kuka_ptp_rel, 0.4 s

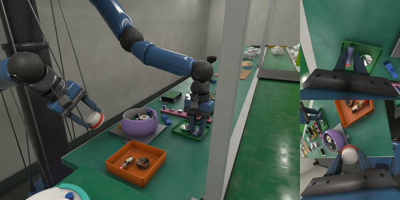R joints 2 -20 124 36 -91 -165, 352 -96 123, 20 58 -79, -16 -78 -61, 49. L joints -6 35 45 0 -80 91, 620 160 19, 0 0 -100, -100 9 0, 26. Torso joints 699. Base. Camera 798 -455 383, -49 79 -36, 85 52 -2

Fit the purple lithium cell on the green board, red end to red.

R: GRIP(41.0)
L: PTP_REL {A1 0.00, A2 0.02, A3 -0.05, A4 0.00, A5 0.03, A6 0.25}
L: GRIP(3.0)
